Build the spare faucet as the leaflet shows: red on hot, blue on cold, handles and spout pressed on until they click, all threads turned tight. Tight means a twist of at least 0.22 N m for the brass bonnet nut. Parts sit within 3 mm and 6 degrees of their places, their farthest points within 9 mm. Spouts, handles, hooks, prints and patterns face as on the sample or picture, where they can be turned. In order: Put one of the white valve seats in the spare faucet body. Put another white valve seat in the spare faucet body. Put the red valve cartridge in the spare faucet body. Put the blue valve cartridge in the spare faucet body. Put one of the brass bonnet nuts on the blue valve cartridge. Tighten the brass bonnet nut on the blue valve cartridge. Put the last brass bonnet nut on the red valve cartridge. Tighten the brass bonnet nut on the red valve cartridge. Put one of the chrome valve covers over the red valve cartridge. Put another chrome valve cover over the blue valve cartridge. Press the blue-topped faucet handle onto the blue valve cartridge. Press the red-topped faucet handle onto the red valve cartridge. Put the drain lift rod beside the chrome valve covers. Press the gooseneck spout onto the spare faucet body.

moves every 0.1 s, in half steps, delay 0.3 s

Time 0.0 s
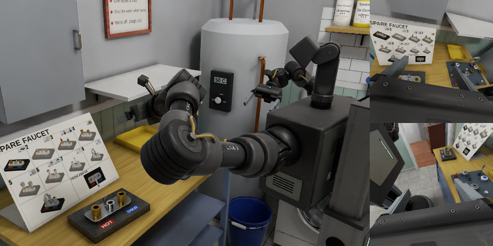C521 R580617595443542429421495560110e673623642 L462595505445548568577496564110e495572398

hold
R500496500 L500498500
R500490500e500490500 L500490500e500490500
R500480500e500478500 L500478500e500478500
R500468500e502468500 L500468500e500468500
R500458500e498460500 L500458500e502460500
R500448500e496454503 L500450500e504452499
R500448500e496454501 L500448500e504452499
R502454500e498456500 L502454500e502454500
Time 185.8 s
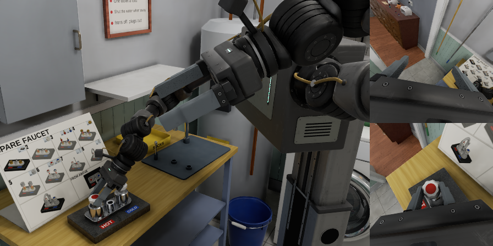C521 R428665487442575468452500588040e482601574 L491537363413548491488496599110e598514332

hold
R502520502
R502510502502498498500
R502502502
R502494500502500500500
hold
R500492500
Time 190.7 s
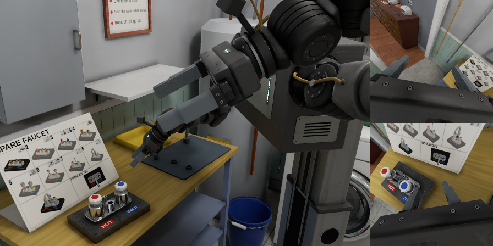C521 R455651535434575498498500600054e534622600 L490537363413548491488496599110e598514332

R519508566500516498500e455404558
R518510558500514498500e441394545
R517510554500512498500e441398533
R517508550500512498500e455424520
R519510550500512498500e476440514
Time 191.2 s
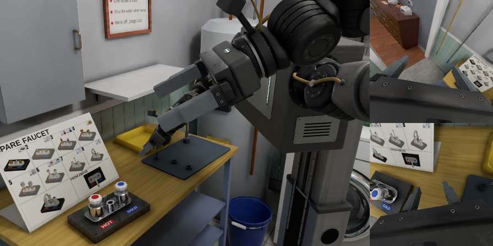C521 R461653558434575510516500599054e527597622 L490537363413548491488496599110e598514332

R518508548500512500500e502478510 Le500500498
R520510555502512500500e522492512
R528510580502518500500e536482522
R531510608502524500500e540454534
R529510613500526500500e538438534
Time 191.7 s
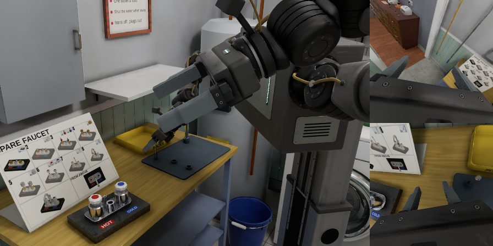C521 R464654570436575517526501597054e518579628 L490537363413548491488496599110e598514332

R530510606500524500500e531442527
R524508583500520500500
R517506554500514500500
R509502527
hold
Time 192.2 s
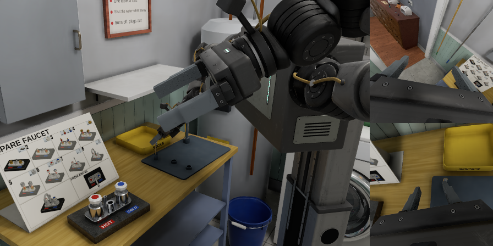C521 R471657593441575529543500590054e527569635 L490537363413548491488496599110e598514332

R500500500
hold
hold
hold
hold
R494506503500500500478
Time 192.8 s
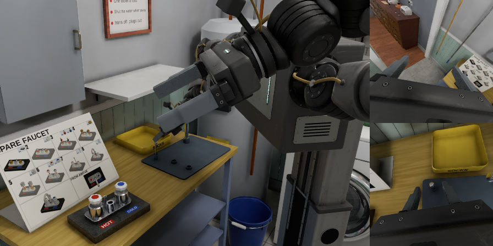C521 R473658601442575532549500587054e528566636 L490537363413548491488496599110e598515332

R489514506
R480530512
R476540514
R481538509
R491528506
R500516500
hold
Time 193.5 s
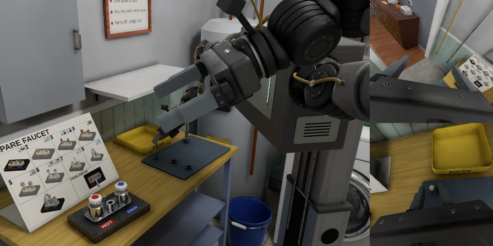C521 R470663602442575532549500587032e527568635 L490537363413548491488496599110e598515332

hold
hold
hold
R500500500500500500468
hold
